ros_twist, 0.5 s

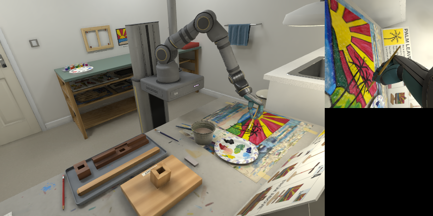R 510 163 65, 19 -43 -88, 91 41 0, 0, tips 13 35 105, 17 44 105, 3 46 106. Base. Camera 895 -626 551, -74 50 -45, 59 80 -10

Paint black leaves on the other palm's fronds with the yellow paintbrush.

twist: {linear: {x: -0.001, y: 0.002, z: -0.012}, angular: {x: 0.00, y: 0.00, z: 0.02}}
gripper: {position: 0.000}
thumb: {thumb_x: 0.000, thumb_y: 0.000, thumb_z: 0.000}
index: {index_x: 0.000, index_y: 0.000, index_z: 0.000}
middle: {middle_x: 0.000, middle_y: 0.000, middle_z: 0.000}
cmd_vel: {linear: {x: 0.000, y: 0.000}, angular: {z: 0.000}}
